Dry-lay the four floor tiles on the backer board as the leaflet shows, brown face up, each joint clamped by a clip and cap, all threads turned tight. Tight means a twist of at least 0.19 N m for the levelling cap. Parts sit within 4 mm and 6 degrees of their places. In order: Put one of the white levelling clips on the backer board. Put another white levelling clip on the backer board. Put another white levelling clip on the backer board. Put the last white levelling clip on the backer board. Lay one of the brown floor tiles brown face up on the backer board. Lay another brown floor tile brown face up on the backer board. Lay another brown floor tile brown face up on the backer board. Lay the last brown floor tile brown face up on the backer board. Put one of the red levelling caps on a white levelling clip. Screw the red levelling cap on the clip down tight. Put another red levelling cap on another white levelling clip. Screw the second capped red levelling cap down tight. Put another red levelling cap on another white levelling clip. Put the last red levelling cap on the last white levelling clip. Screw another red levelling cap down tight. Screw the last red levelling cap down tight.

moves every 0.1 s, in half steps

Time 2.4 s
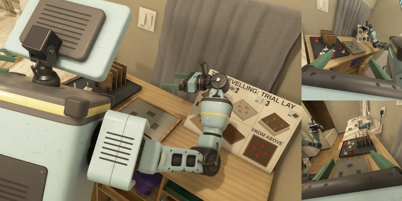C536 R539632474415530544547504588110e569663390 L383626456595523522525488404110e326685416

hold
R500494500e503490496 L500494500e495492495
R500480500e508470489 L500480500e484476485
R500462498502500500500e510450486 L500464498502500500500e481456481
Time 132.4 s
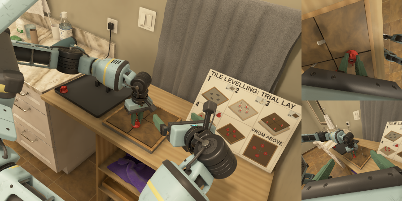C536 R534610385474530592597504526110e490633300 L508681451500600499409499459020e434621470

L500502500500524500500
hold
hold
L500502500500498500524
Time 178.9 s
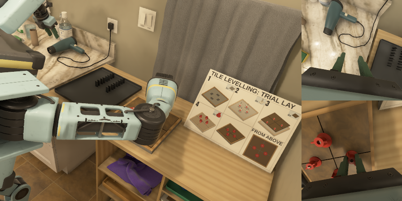C536 R532680457501600501578500437020e513618382 L386640569520591538589500454040e305610521

R500502500500610500500
R500500500500568500500
R500500500500524500500
hold
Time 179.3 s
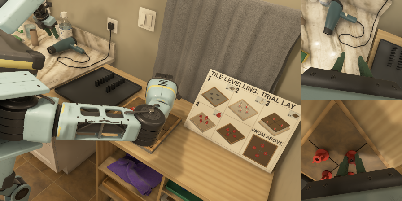C536 R532680457501600501546500411020e513619381 L386640569519591538589500454040e305610521

hold
R500500500500500500524
hold
hold
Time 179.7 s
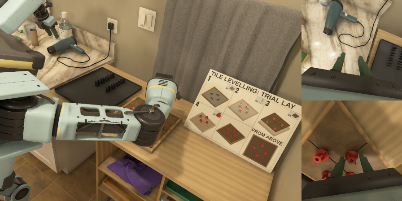C536 R532680457501600501546500411044e513619381 L386640569519591538589500454040e305610521

hold
R500500500500492500500
R500500500500452500500
R500500500500408500500
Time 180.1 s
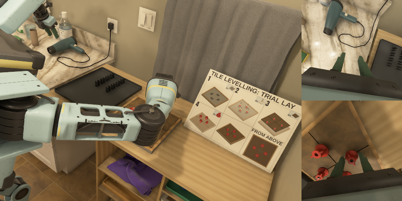C536 R532680457501600501567500425044e513619381 L386640569519591538589500454040e305610521

R500500500500388500500
R500500500500384500500
R500500500500384500500
R500500500500384500500
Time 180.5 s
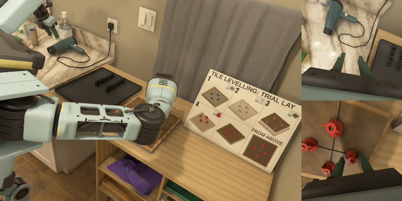C536 R532680457501600501600499503044e513618382 L386640569519591538589500454040e305610521

R500500500500384500500e502488500
R500500498500386500500
R500498498500386500500
R500500500500384502500
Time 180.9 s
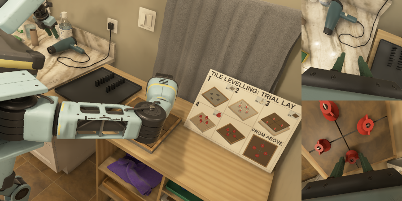C536 R532679457501600501562499578044e514616381 L386640569519591538589500454040e305610521

R500500500500384502500
R500500500500384500500
R500500500500384500500
R502500500500386500500
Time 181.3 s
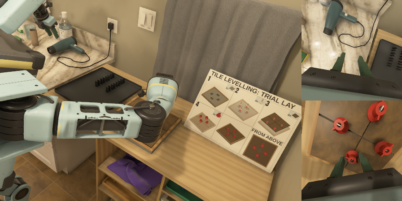C536 R532680457500600500479500598044e514615382 L386640569519591538589500454040e305610521

R502500500500386500500
R500500500500386500500
R500500502500384500500
R500500502500392500460
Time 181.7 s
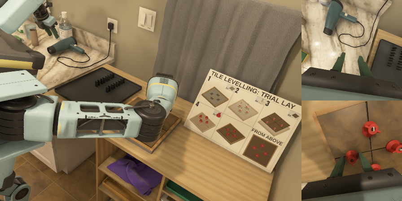C536 R532680457501600500412500548044e514615382 L386640569519591538589500454040e305610521

R500500500500434500460
R500500500500476500460
R500500500500496500473
hold
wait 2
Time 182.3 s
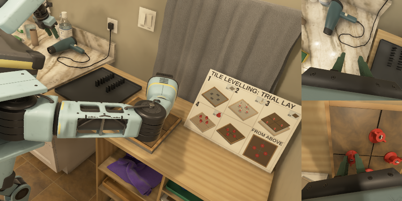C536 R532680457501600500405501530020e514615382 L386640569519591538589500454040e305610521

hold
R500500500500546500500
R500502498500594500500e500496500
R500502498500610500500
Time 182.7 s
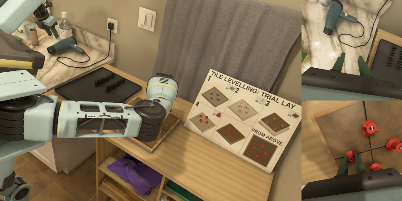C536 R532680457501600500420500560020e514615382 L386640569519591538589500454040e305610521

R500502498500612500500
R500502500500612500500
R500502500500610500500
R500502500500612500500
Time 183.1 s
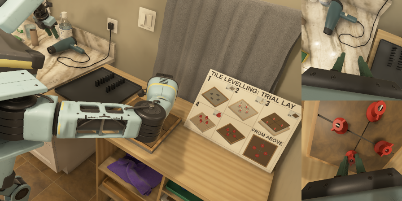C536 R532680457500600500492500600020e514615382 L386640569519591538589500454040e305610521

R500500498500612500500
R500500498500612500500
R500502500500610500500
R500502500498610500500
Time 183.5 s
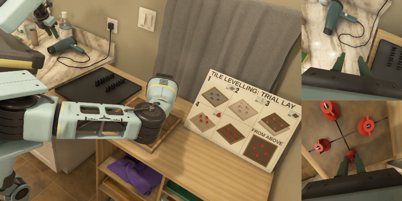C536 R532680457500600501576499565020e513617382 L386640569519591538589500454040e305610521

R500500500498610500500
R500500500500612500500e502498502
R500500500500610500500
R500500500500610500500
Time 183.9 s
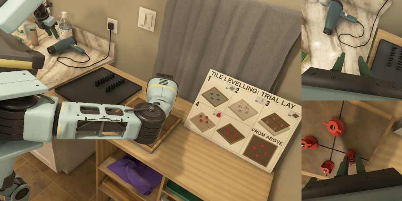C536 R532680457500600501599500487020e513617382 L386640569519591538589500454040e305610521

R500500500500612498500
R500500500498612498500
R500500500500612500500
R502500500500610500500
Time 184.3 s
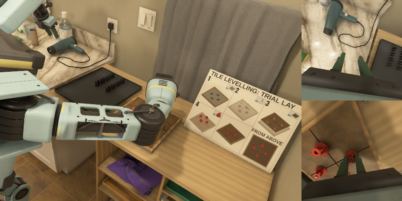C536 R532680457501600501556500417020e513618382 L386640569519591538589500454040e305610521

R502500500500612500500
R502500500500612500500
R502500500500612500500
R502500500500612500500e500500502
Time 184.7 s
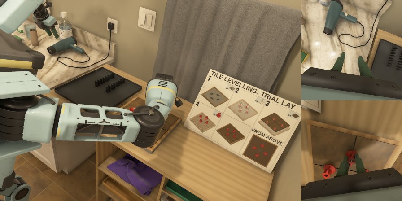C536 R532680457500600501486501401020e513620382 L386640569519591538589500454040e305610521

R502500500500610500500
R502500500498612498500
R502500500498612498500
R502500500500612500500
